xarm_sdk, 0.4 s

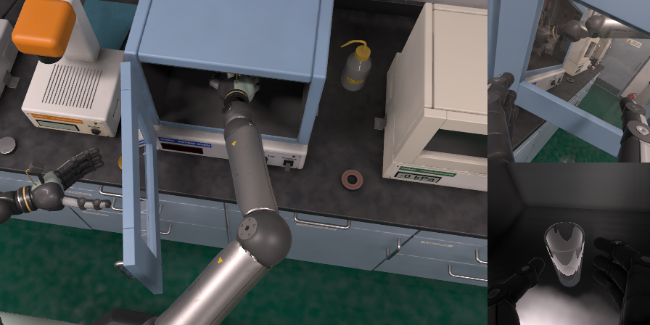R 832 -298 230, 85 17 -51, 20 -98 2, 61, tips 0 -40 145, 23 39 147, 0 38 146, -23 39 147. L 463 -38 280, 45 -89 -7, -83 -45 32, 126, tips 0 76 145, 23 -74 147, 0 -74 147, -23 -74 147. Camera 93 -435 1378, 39 6 -92, 15 -99 0
right.set_servo_cartesian([832.4, -298.5, 230.1, 178.2, -59.5, 13.3])
right.set_gripper_position(413)
right.move_thumb(0.0, -40.5, 145.0)
right.move_index(23.0, 38.6, 146.8)
right.move_middle(0.0, 38.4, 146.5)
right.move_ring(-23.0, 38.6, 146.7)
left.set_servo_cartesian([462.6, -38.2, 279.8, 102.9, -70.8, 14.6])
left.set_gripper_position(850)
left.move_thumb(0.0, 75.8, 144.9)
left.move_index(23.0, -74.1, 146.5)
left.move_middle(0.0, -74.1, 146.5)
left.move_ring(-23.0, -74.1, 146.5)

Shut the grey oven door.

right.set_servo_cartesian([805.7, -304.5, 233.8, 178.2, -59.4, 13.3])
right.set_gripper_position(416)
right.move_thumb(0.0, -40.9, 145.1)
right.move_index(23.0, 38.6, 146.9)
right.move_middle(0.0, 38.5, 146.5)
left.set_servo_cartesian([463.9, -47.0, 296.3, 116.3, -72.4, -2.4])
